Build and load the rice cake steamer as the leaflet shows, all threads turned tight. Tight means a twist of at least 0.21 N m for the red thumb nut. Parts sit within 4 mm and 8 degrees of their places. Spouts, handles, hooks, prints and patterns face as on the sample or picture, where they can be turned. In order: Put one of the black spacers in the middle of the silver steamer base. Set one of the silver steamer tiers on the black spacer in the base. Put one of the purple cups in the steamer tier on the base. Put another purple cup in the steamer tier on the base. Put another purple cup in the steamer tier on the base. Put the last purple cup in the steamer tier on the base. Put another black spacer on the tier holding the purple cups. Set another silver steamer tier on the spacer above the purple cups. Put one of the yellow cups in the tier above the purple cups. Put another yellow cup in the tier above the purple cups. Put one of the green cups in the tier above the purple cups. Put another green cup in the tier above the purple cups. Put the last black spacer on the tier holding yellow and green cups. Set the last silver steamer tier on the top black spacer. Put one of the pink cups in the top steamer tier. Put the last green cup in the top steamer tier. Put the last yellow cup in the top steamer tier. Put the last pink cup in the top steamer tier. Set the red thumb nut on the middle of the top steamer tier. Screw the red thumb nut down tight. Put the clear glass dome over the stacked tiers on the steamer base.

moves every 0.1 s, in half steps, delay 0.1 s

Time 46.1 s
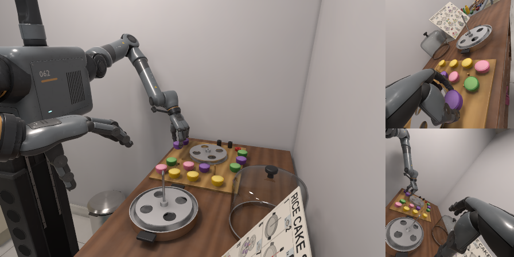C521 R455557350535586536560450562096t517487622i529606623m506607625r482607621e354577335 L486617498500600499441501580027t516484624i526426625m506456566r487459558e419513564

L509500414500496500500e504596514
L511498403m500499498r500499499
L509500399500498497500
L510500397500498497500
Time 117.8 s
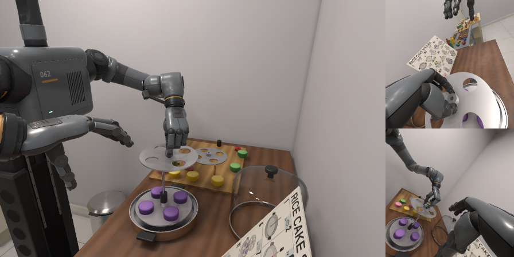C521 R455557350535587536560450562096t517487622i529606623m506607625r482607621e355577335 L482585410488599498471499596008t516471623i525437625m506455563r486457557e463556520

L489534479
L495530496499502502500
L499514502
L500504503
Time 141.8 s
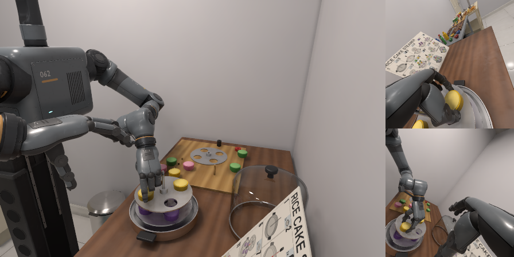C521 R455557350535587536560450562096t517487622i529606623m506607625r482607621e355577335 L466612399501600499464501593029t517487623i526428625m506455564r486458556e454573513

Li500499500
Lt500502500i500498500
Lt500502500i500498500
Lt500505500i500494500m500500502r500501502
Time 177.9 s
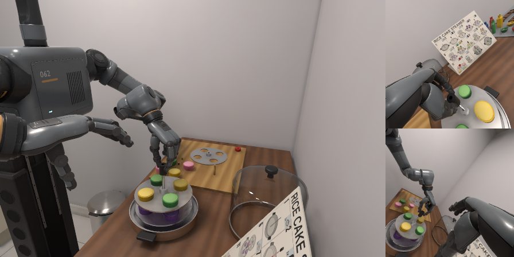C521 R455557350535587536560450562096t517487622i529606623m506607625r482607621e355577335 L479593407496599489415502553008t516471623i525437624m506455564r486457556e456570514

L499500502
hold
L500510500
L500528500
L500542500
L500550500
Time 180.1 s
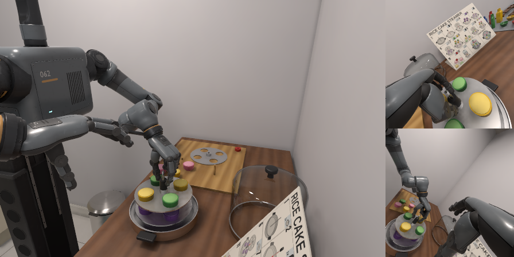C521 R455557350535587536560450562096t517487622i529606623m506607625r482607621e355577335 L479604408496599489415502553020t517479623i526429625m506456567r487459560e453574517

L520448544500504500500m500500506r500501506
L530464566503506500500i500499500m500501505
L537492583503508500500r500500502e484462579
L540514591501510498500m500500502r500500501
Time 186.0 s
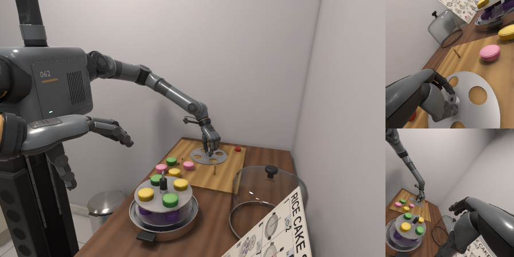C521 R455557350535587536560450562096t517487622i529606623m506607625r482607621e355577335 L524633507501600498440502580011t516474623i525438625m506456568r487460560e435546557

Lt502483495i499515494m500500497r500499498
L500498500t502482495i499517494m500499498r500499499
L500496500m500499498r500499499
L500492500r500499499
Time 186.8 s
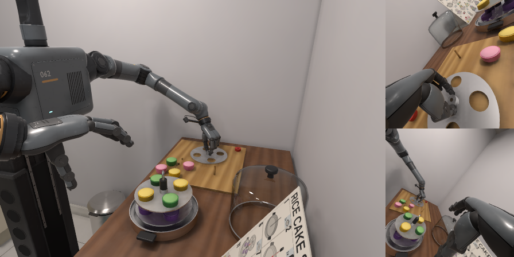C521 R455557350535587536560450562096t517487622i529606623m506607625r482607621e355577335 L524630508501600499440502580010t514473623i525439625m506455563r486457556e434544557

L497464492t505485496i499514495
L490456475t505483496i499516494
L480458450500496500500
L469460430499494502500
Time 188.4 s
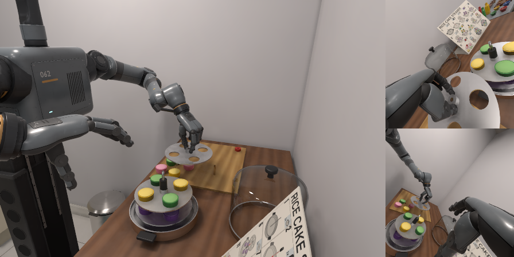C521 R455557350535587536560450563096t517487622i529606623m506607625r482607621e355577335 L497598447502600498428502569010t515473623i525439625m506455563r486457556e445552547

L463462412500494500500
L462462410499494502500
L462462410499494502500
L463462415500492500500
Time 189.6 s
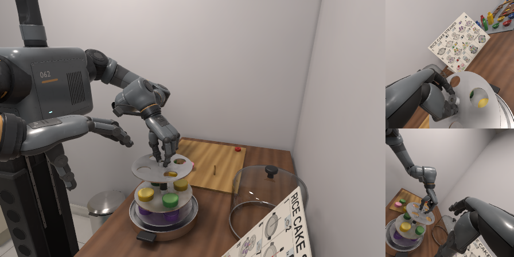C521 R455557350535587536560450562096t517487622i529606623m506607625r482607621e355577335 L479590407502600498421502561010t517473624i525439625m506455563r486457556e462563512

L497502500
hold
L500500500
hold
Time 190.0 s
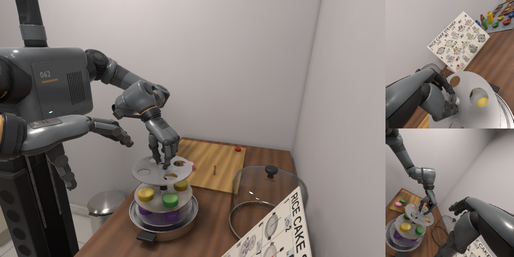C521 R455557350535587536560450562096t517487622i529606623m506607625r482607621e355577335 L479591406502600499421502561010t517473624i525439625m506455563r486457556e462564512

hold
hold
hold
L499502502
L500508503503498500500
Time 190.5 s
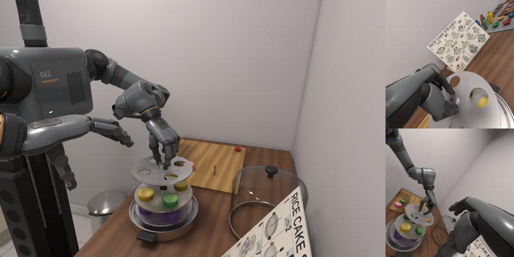C521 R455557350535587536560450562096t517487622i529606623m506607625r482607621e355577335 L479591406502600499421502561010t517473624i525439625m506455563r486457556e461564512

L502510501
L501510498
L500510500
L499510502
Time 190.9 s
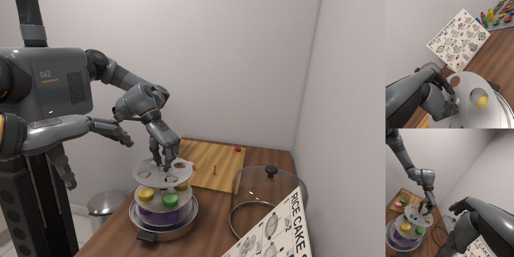C521 R455557350535587536560450562096t517487622i529606623m506607625r482607621e355577335 L480594406502600500421501561010t517473624i525439625m506455563r486457556e461565512

L500508503
L500504500
L500500500
hold
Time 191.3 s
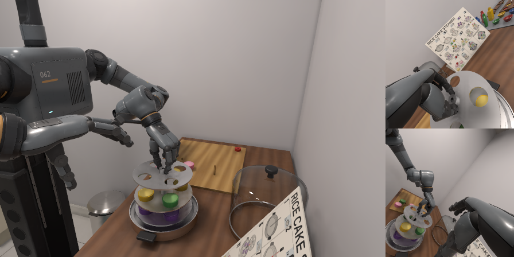C521 R455557350535587536560450562096t517487622i529606623m506607625r482607621e355577335 L480595407502600500420501561010t517473624i525439625m506455563r486457556e461565512

hold
L500510500501502498500
L500522500
L499524502500502500500
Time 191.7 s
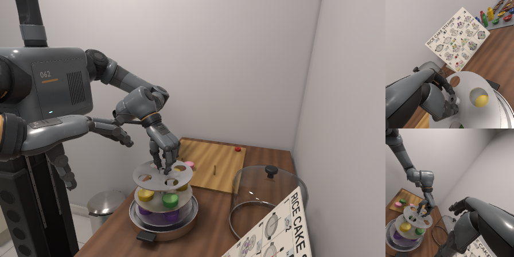C521 R455557350535587536560450562096t517487622i529606623m506607625r482607621e355577335 L480597407502600500421502561010t517474624i525439625m506455563r486457556e460566512

L500518500
L502508501
L500502500
L499500502
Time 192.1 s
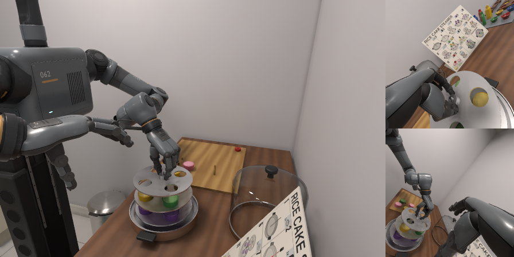C521 R455557350535587536560450562096t517487622i529606623m506607625r482607621e355577335 L480600407502600500421501562010t517473624i525439625m506455563r486457556e459567513

Lt503482495
hold
hold
L500500500t502491498i499508497
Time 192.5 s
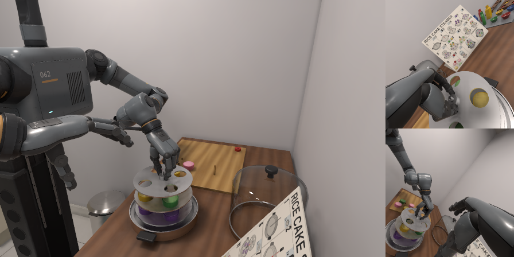C521 R455557350535587536560450562096t517487622i529606623m506607625r482607621e355577335 L480601407502600500421502562010t517473624i525439625m506455563r486457556e459567513

Lt501500500i500500501
L502500501t501501500i500499500
Lt501502500i500499500
L499500502t500502500i500499499
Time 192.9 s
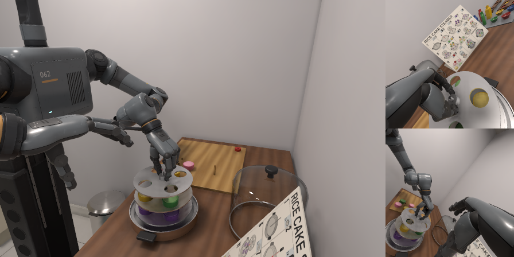C521 R455557350535587536560450562096t517487622i529606623m506607625r482607621e355577335 L480601407502600500421502562013t517475624i525437626m506455563r486457556e459567513

L499496502t500503500i500498500
L499478507t500507500i501491500m500501504r500501504
L504462517t500511500i501486500m500502507r500501505
L514468542500502500500t500514500i502483500m500502507r500501505
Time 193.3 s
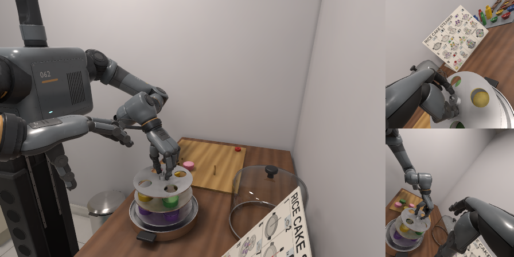C521 R455557350535587536560450562096t517487622i529606623m506607625r482607621e355577335 L480598408502600500421502562021t517480624i526431625m506456566r487458559e460565514

L526484568500504500500t500509500m500500506r500501505e487474569
L530502587m500499505r500501505e473472588
L532512597500504503500
L532516600
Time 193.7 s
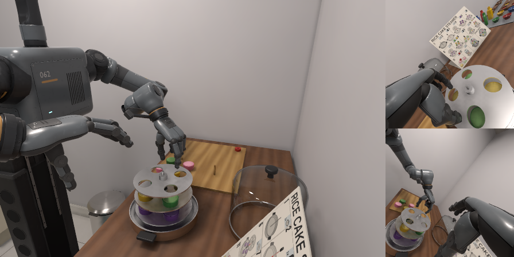C521 R455557350535586536560450562096t517487622i529606623m506607625r482607621e355577335 L486595423502600500423502563038t517491624i527416625m506456574r487459565e454560532

L532516600500504500500
L530516599500504500500r500500501
L528516599500504500500
L526518603500504500500e446432564
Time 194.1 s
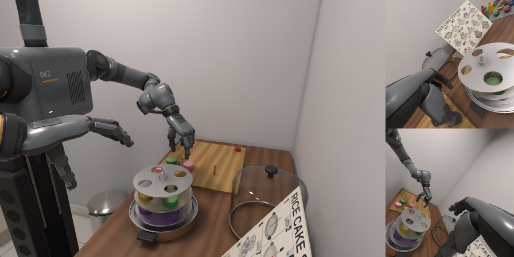C521 R455557350535586536560450562096t517487622i529606623m506607625r482607621e355577335 L493599445501600499425501566039t517491624i527416625m506456575r487459567e442550550

L524518603500504500500
L523520601500504500500
L520528595502504501500
L515552580
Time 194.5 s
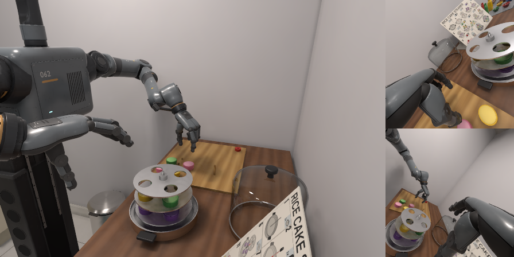C521 R455557350535586536560450562096t517487622i529606623m506607625r482607621e355577335 L498603465502600499427502568039t517491624i527416625m506456575r487459567e434538559

L512570559499502502500
L508568534
L502552513
L500528503
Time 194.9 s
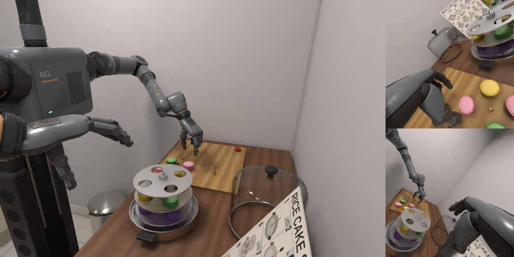C521 R455557350535587536560450562096t517487622i529606623m506607625r482607621e355577335 L500616478500600498428501569039t517491624i527416625m506456575r487459567e429536561

L498510499
L498502499
hold
hold
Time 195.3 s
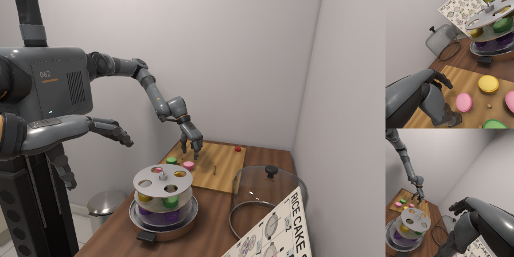C521 R455557350535586536560450562096t517487622i529606623m506607625r482607621e355577335 L500620478501600499428501569039t517491624i527416625m506456575r487459567e429539561

hold
L495514493
L489528488
L488540489
L491544492
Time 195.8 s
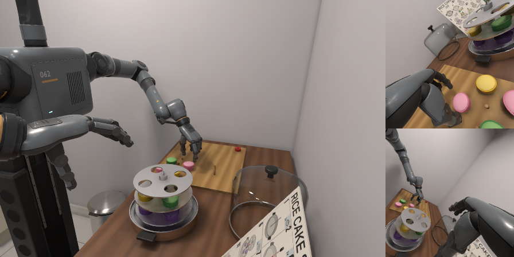C521 R455557350535587536560450562096t517487622i529606623m506607625r482607621e355577335 L499624477501600499428501569039t517491624i527416625m506456575r487459567e429544560

L497534497
L500522500
L500512500
hold
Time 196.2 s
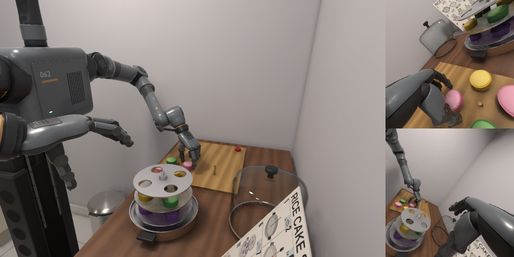C521 R455557350535587536560450562096t517487622i529606623m506607625r482607621e355577335 L498631476500600499428501569039t517491624i527416625m506456575r487459567e428549559

L500500500
L500500500
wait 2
L500500500t500497500i500504500
hold
Lt500497500i500505500
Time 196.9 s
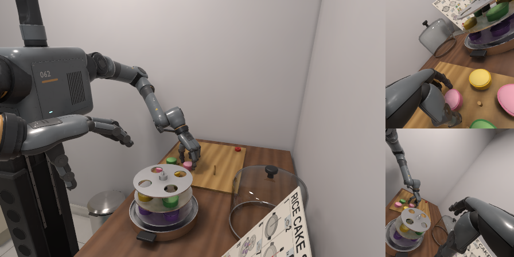C521 R455557350535587536560450562096t517487622i529606623m506607625r482607621e355577335 L498631476501600499428501569037t517490624i527418625m506456575r487459567e428549559

Lt500497500i500505500
Li500505500
Lt500497500i500506500
Lt500497500i500506500
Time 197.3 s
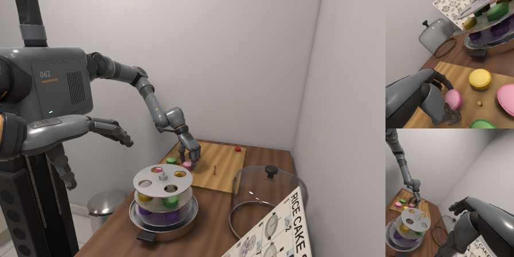C521 R455557350535587536560450562096t517487622i529606623m506607625r482607621e355577335 L498631476501600499428501569031t517487624i526424625m506456575r487459567e428549559

Lt500500499i500501500
Lt500496500i500504499m500500499r500500499
Lt500491499i499508498m500500497r500500497
Lt501489499i499510498
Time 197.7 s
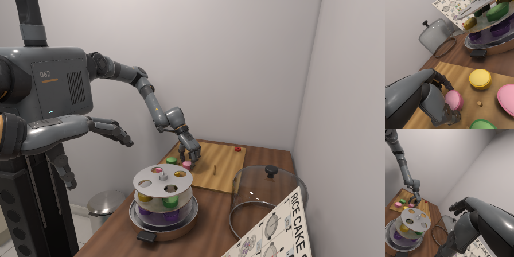C521 R455557350535587536560450562096t517487622i529606623m506607625r482607621e355577335 L498631476501600499428501569029t517487624i526427625m506456574r487459566e428549559

Lm500500497r500500497
L498488499t502488499i499511498m500500497r500500497
L498468499m500500497r500500497
L499442492m500500497r500500497
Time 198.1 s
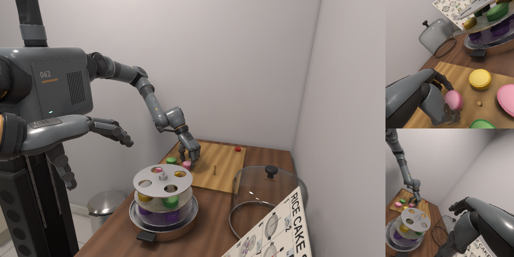C521 R455557350535587536560450562096t517487622i529606623m506607625r482607621e355577335 L498630476501600499428501569028t516486623i526427625m506456570r487459563e428549559

L500420482
L498412466m500500497r500499497
L495414451500498500500
L494426434500496500500m500500497r500499498e534498482
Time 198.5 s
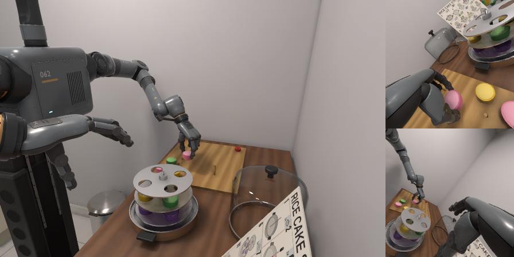C521 R455557350535587536560450562096t517487622i529606623m506607625r482607621e355577335 L498614472501600499428502569028t516485624i526427625m506456567r487459559e430540560

L495440421500496500500e544524472
L493454411500496500500m500499498r500499499e551542460
L492466406500496500500e558552447
L492470403500496500500
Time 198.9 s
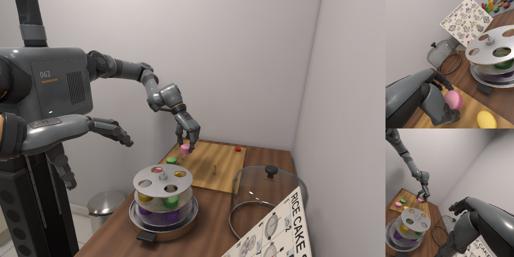C521 R455557350535587536560450563096t517487622i529606623m506607625r482607621e355577335 L496600453501600499425501567028t516485624i526427625m506455564r486458557e442548551

L492472403500496500500
L492474403
L492474403498496499500
L491476407498496499500
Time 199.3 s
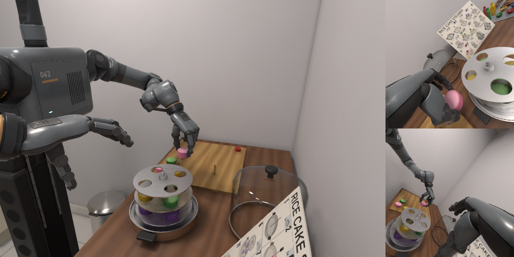C521 R455557350535587536560450562096t517487622i529606623m506607625r482607621e355577335 L494594431501600499424501565028t516485624i526427625m506455563r486457557e455557534

L492478416500496500500
L496490435
L497510460
L499518483
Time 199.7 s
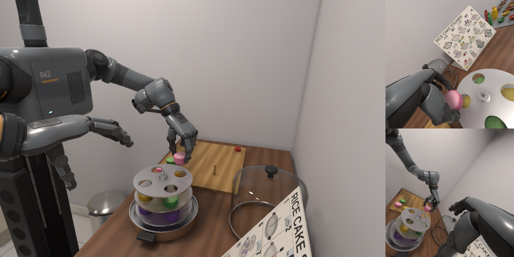C521 R455557350535587536560450562096t517487622i529606623m506607625r482607621e355577335 L493591415501600500422501563028t516485624i526427625m506455563r486457557e461560520

L498518496
L499512502
L500510500
L500508500
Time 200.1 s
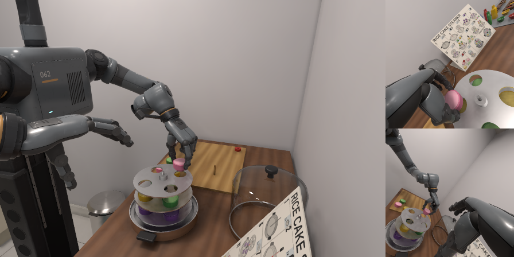C521 R455557350535587536560450563096t517487622i529606623m506607625r482607621e355577335 L492594414501600499422501563028t516485624i526427625m506455563r486457557e460561519

L500506500
Le502494501
L500502500
hold
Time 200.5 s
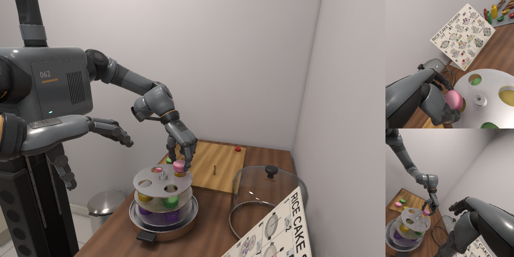C521 R455557350535586536560450562096t517487622i529606623m506607625r482607621e355577335 L492595413501600499422501563028t516485624i526427625m506455563r486457557e460561520

hold
Lt503489499
hold
hold
